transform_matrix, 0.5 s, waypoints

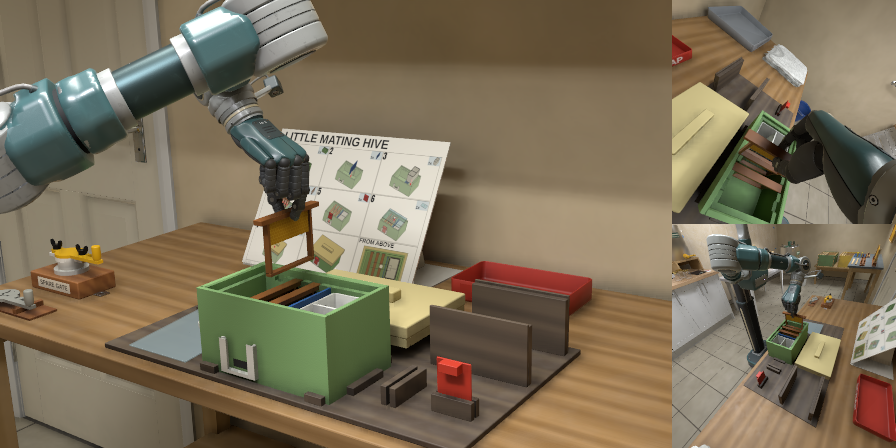R 481 -221 242, 1 -2 -100, -1 -100 2, 4, tips 16 32 124, 16 59 126, 6 45 63, -10 43 56, -22 42 51. Base. Camera -484 -1066 553, 76 60 -25, 61 -79 -4
matrix: 1.000 -0.012 0.013 0.481 -0.012 -1.000 -0.020 -0.221 0.013 0.020 -1.000 0.242; gripper: 0.004; thumb: 0.016 0.032 0.124; index: 0.016 0.059 0.126; middle: 0.006 0.045 0.063; ring: -0.010 0.043 0.056; little: -0.022 0.042 0.051
base: 0.000 0.000 0.000

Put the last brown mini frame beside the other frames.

matrix: 1.000 -0.012 0.007 0.454 -0.012 -1.000 -0.014 -0.169 0.007 0.013 -1.000 0.180; gripper: 0.000; thumb: 0.017 0.043 0.121; index: 0.018 0.048 0.122; middle: 0.006 0.045 0.064; little: -0.021 0.041 0.051
